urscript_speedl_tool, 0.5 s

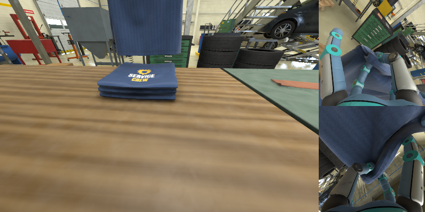R 46 -221 528, -12 30 95, -4 -95 30, 3, tips 0 -1 121, 76 0 122, 0 15 123, -75 0 122. L -159 -220 542, 6 30 95, 1 -95 30, 3, tips 0 14 123, 75 0 122, 0 -2 119, -83 0 119. Base. Head 0 34. Camera 192, 0 57 82, 100 0 0

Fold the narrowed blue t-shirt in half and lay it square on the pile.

speedl(in_tool([0.001, 0.006, 0.031, -0.07, 0.04, -0.02]), a=5) # right
rq_move(255) # right
set_thumb([0.000, 0.000, 0.000]) # right
set_index([0.000, 0.000, 0.000]) # right
set_middle([0.000, 0.000, 0.000]) # right
set_ring([0.000, 0.000, 0.000]) # right
speedl(in_tool([0.007, 0.005, 0.031, -0.07, 0.00, 0.01]), a=5) # left
rq_move(255) # left
set_thumb([0.000, 0.000, 0.000]) # left
set_index([0.000, 0.000, 0.000]) # left
set_middle([0.000, 0.000, 0.000]) # left
set_ring([0.000, 0.000, 0.000]) # left
set_base([0.000, 0.000, 0.000])
set_head([0.00, 0.00])
